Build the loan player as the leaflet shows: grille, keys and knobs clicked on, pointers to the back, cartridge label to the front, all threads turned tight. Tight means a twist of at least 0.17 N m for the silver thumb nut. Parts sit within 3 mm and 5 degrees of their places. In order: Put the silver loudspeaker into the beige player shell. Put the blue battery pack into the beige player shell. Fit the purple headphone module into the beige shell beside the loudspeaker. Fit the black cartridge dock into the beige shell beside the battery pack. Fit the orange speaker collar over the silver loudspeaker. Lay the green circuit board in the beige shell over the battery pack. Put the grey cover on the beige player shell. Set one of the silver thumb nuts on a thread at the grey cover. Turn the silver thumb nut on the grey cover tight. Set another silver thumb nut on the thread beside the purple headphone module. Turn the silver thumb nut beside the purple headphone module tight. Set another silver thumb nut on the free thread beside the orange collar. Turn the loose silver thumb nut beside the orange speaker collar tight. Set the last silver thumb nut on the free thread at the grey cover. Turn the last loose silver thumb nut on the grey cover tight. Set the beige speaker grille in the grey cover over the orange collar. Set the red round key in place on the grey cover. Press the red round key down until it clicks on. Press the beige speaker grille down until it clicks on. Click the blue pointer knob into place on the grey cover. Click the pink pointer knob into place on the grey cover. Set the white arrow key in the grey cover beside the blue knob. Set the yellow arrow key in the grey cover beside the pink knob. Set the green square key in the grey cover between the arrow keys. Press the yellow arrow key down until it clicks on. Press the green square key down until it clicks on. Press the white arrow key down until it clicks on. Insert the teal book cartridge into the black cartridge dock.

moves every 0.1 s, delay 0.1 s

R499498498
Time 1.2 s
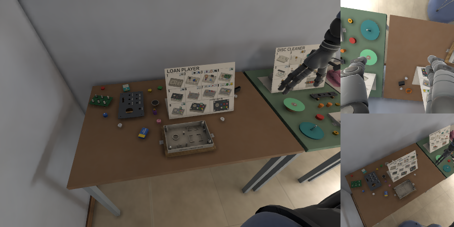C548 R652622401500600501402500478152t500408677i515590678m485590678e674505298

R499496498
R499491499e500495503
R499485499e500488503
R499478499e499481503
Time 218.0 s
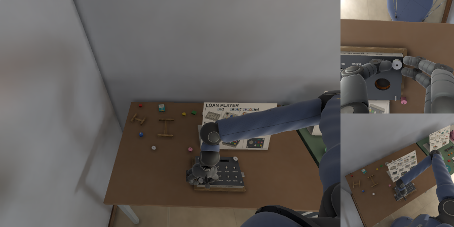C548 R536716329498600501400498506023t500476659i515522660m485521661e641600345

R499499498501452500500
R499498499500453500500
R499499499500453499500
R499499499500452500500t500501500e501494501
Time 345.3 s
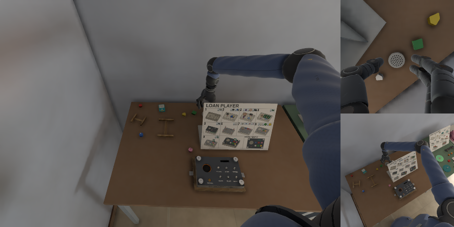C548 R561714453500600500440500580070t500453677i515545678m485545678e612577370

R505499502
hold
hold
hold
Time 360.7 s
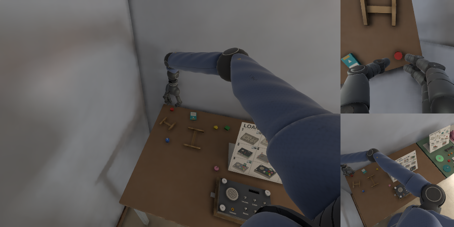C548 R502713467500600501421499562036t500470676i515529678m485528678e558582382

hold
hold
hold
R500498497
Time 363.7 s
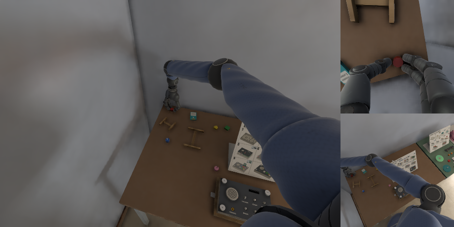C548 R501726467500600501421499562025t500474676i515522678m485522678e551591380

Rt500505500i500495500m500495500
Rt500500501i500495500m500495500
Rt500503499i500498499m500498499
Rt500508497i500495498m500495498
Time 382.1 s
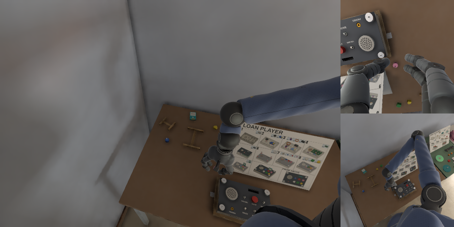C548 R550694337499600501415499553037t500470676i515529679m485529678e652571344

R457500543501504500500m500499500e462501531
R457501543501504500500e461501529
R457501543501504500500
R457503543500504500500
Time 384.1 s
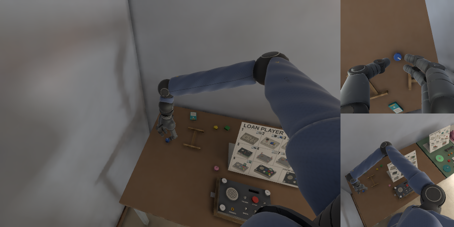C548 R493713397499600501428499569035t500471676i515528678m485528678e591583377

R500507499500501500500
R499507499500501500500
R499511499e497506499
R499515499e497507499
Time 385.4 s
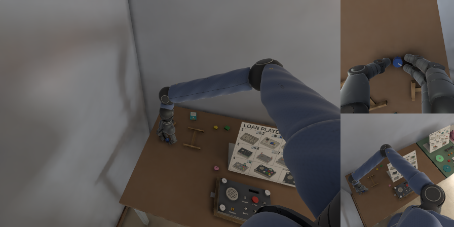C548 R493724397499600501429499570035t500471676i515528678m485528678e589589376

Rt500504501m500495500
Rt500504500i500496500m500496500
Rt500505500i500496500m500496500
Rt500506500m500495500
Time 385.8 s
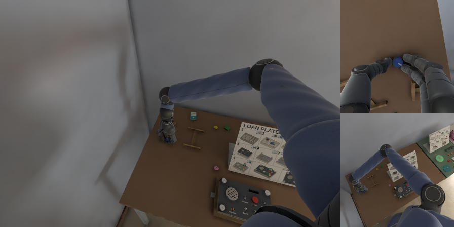C548 R493724397499600501429499570025t500475677i515524678m485522678e589589376

Rt500505500i500496500m500496500
Rt500501500i500496500m500501500
Rt500499500m500501500
Rt500505498i500499499m500496499
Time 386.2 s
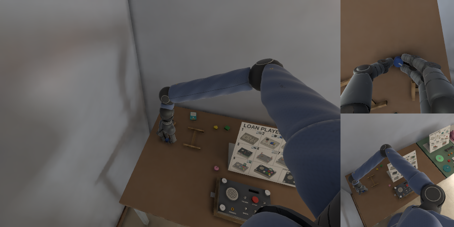C548 R493724397499600501429499570018t500479677i515520678m485520678e589589376

Rt500513495i500494498m500490497
Rt500513495
R499497498t500513495i500491497m500490497
R499495498t500513495i500490496m500489496
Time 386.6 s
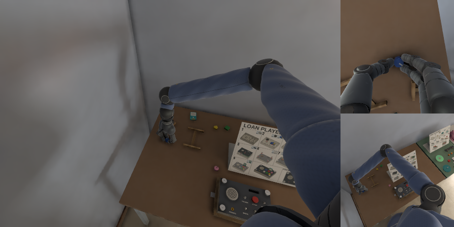C548 R493724397499600501429499570015t500482676i515519678m485519678e589589376

R499493499t500513495
R499491499m500488496
R499488499t500514495
R499485499
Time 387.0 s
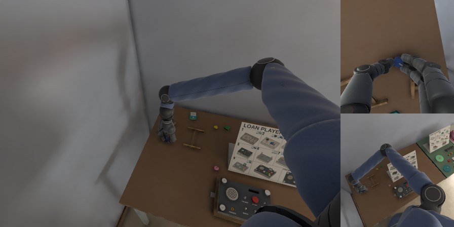C548 R493722397499600501429499570014t500482676i515519677m485518678e589588376

R500486499
hold
Ri500490497
Rt500514494i500489496m500488495
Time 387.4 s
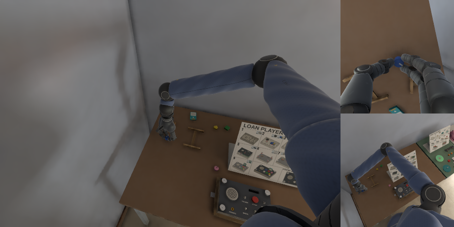C548 R493718397499600501429498570014t500482676i515519677m485518678e591586376

R499499499m500487495
R500495498500501500500t500515494
R501489497i500488496
R507482492500502500500m500486495e512490499
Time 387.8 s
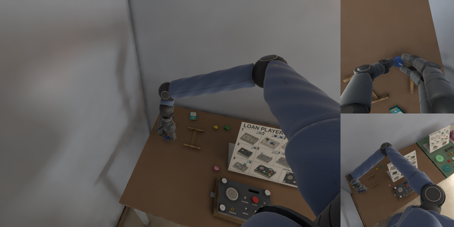C548 R493717397499600501429499571014t500482676i515519677m485518678e591586376

R516476484500504500500t500516494e521486497
R528474472500505500500t500516493e534486492
R539477462500506500500t500517492i500487495m500485494e545489486
R546481455500507500500i500486495e551492481
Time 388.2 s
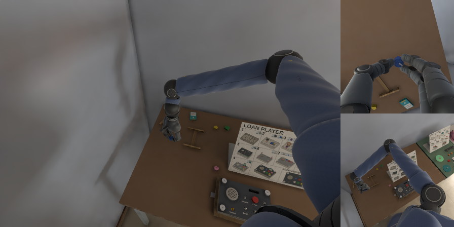C548 R502708389499600502433498574014t500482676i515519677m485518678e600580375

R548486453499507500500e552496477
R548490453499507499500t500517493e551497475
R548492454499507499500e549496473
R548494453499507499500e551496470
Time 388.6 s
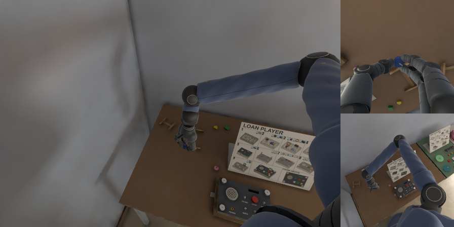C548 R519703372499600503440497580013t500482676i515519677m485518678e621578366

R549495452499507500500e552498464
R549496452499507500500e551497461
R549497453500508499500e551496459
R548499453500508499500e550497455
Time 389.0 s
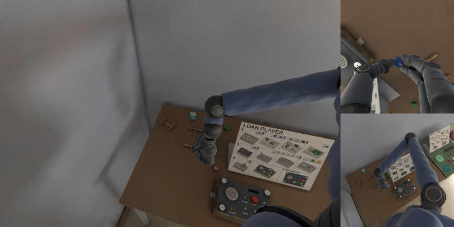C548 R543701351499600503450497587013t500482676i515519677m485518678e643576351

R548500453499507500500e550494449
R549500452499507500500e551492443
R548500453500507500500e550490438
R548503453500507500500e546488434
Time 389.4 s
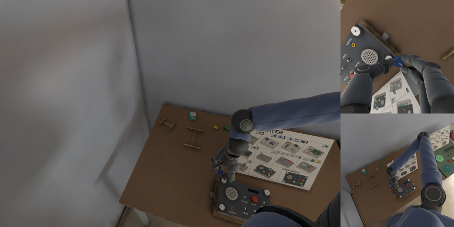C548 R564701332499600503460497592013t500482676i515519677m485518678e663574331

R547504454500507500500
R543506458499506500500
R534507466500505500500
R523507477500504500500
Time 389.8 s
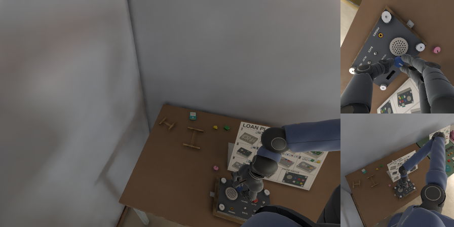C547 R583704314499600503469497595013t500482676i515519677m485518678e679569305

R513507487
R506506494500501500500
hold
R500499498
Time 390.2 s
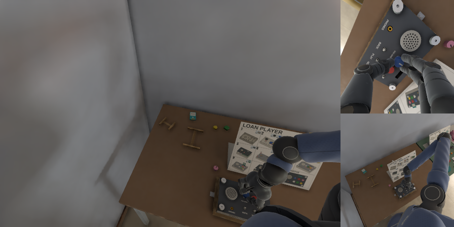C548 R588707309499600503472497596013t500482676i515519677m485518678e684566295

hold
hold
R498502498
R498504498
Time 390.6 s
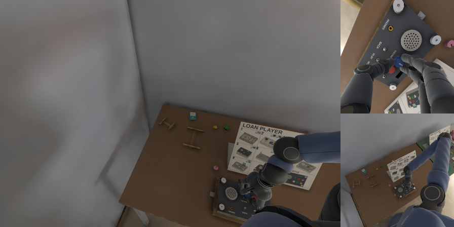C548 R588707309499600503472497596013t500482676i515519677m485518678e684566294

R498505499501501500500
R499505499
R500505499
R499503499
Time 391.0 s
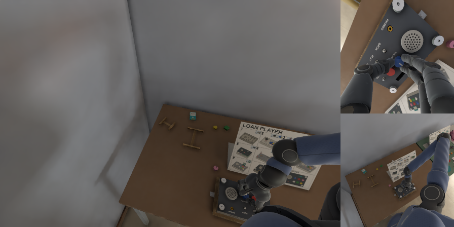C548 R588710309499600503473497596013t500482676i515519677m485518678e684567295

R499502499
R499502499
R499502499
hold
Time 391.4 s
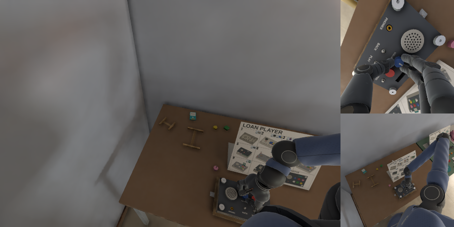C548 R588712309499600504473496596013t500482676i515519677m485518678e684568296

hold
R499499498
R499500498
R499502499
R499503499
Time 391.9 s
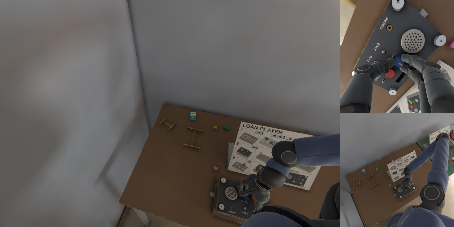C548 R588712309499600504473496596013t500482676i515519677m485518678e683568296

R499504499
R499506499
hold
R499505499
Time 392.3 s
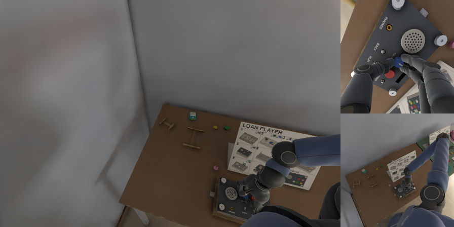C547 R588713309499600504473496596013t500482676i515518677m485518677e684568296

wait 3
R499503499t500509497i500494498m500493498
R499501499t500501500i500499500m500499500
R499501499t500499500i500501500m500501500
R499500499t500497500i500502500m500502500
R498499499t500497500i500503500m500503500
R498497499
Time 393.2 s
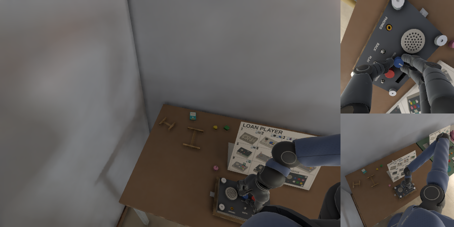C548 R588712309499600504473496596017t500480676i515520677m485520677e684568296

R499494499i500502500m500502500
R499492498i500499500
R499490498t500498500i500499500
R499487499i500500501
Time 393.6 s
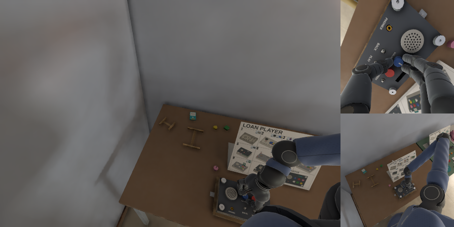C548 R588711309499600504473496596022t500478676i515523677m485522678e684568295

R499482499t500498500m500501500
R499479499i500501500
R498484499t500499500i500501500
hold
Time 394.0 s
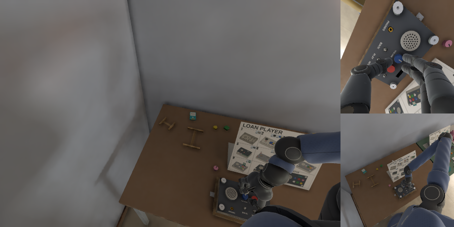C548 R588704309499600504473496596024t500476676i515523678m485523678e685565292

R499499499
hold
hold
hold
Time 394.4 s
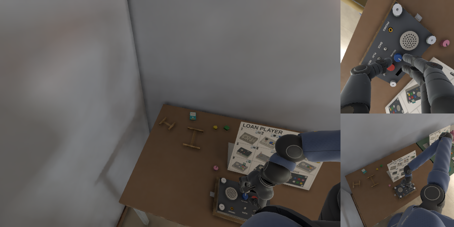C548 R588703309499600504473496596025t500475676i515523678m485523678e685565292

R498498499
R497498501500499500500 B500500498
R495499504 B499501494
R494499507500498500500 B498501491
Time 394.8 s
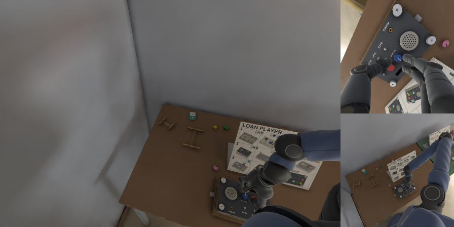C548 R588703310499600503472496596025t500475676i515523678m485523678e685565293

R492499509500498500500 B497501489
R490499511500497500500 B497502486
R489499514500497500500 B496502483
R487498515500496500500e492501518 B495502481
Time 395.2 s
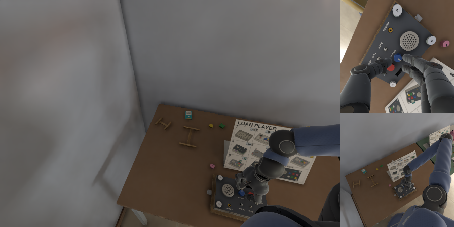C548 R584703314499600503469497595025t500475676i515523678m485523678e682567299

R486499516500496500500 B495503480
R485499517500496500500 B495503478
R484499516500495500500 B495503477
R483498518501495500500 B494503477
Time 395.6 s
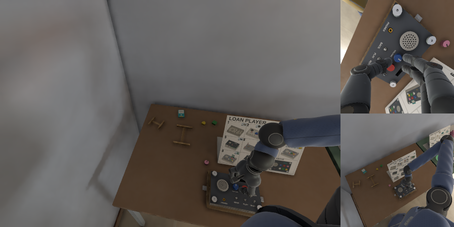C548 R579703321498600503463497593025t500475676i515523678m485523678e678568309

R484499518501496500500 B494503477
R483499516500496500500 B495503477
R483499516500495500500 B495503477
R483498516500495500500 B495503478
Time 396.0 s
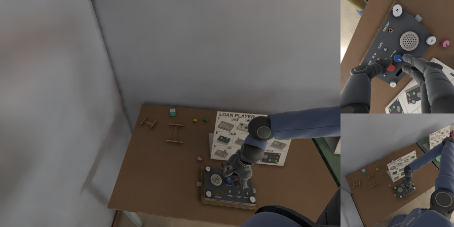C548 R573703328498600503458496591025t500475676i515523678m485523678e673571316

R484498514500496500500 B495502479
R486499511500497500500 B496502481
R488499509500497500500 B496502484
R489499509500497499500 B496502486
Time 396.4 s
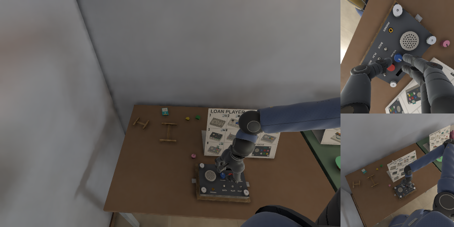C548 R566703335498600503452497588025t500475676i515523678m485523678e667573325

R490499507 B497501489
R493499504501499500500 B498501492
R495498502e499497501 B499501495
R497498500500499500500
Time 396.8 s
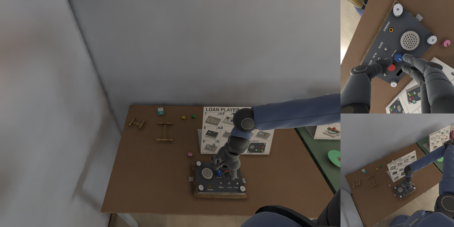C548 R563703338498600503450497586025t500475676i515523678m485523678e665574329

R498498500
hold
hold
hold
R498494500500495500500t500495500i500505500m500505500
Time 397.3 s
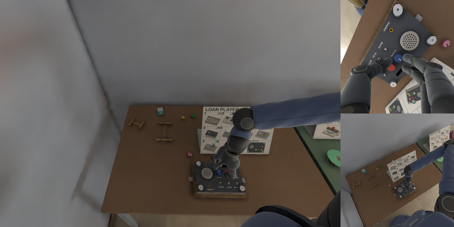C548 R563703338498600503449497586025t500475676i515523678m485523678e664573330

R495490503500489500500
R488487510500478499500
R480487518501468499500
R471489527501458499500e476496529
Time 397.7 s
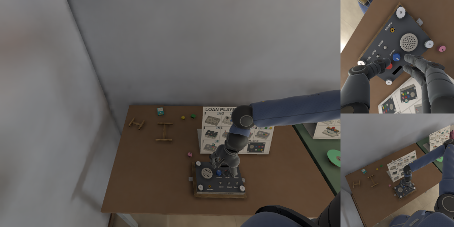C548 R560700340498600503435497576034t500471676i515527678m485528678e662573332

R466493531500452499500e469497534
R464496533500449499500e465497535
R465500532500450499500
R467504531501451499500
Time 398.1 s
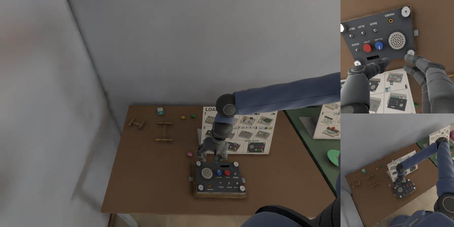C548 R548697352498600502402498519035t500470676i515528678m485528678e649571346

R468507530501452500500e468502525
R470512528501452500500
R472518526501453500500
R477523520500458500500
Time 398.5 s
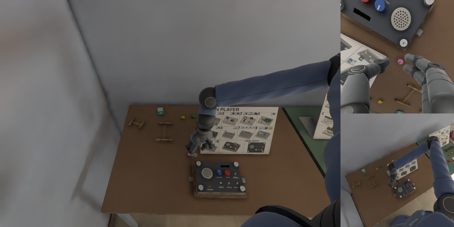C548 R534700365499600502413500450035t500470676i515528678m485528678e635572358

R485525513501464500500e481510510
R493521506501472500500e489508505
R498514501501482500500e496504502
R499507499501490501500
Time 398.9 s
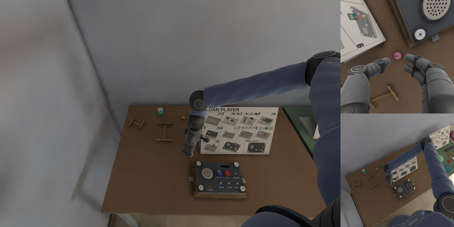C548 R528711372500600501451501413035t500470676i515528678m485528678e626576363

hold
R500500498
hold
hold
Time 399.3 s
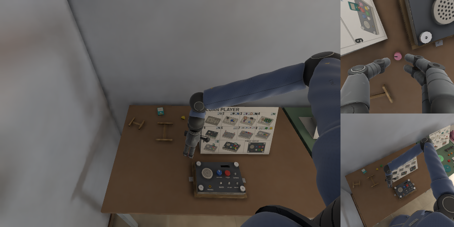C548 R528713372499600502459501409035t500470676i515528678m485528678e625577364

hold
hold
R500498498
hold
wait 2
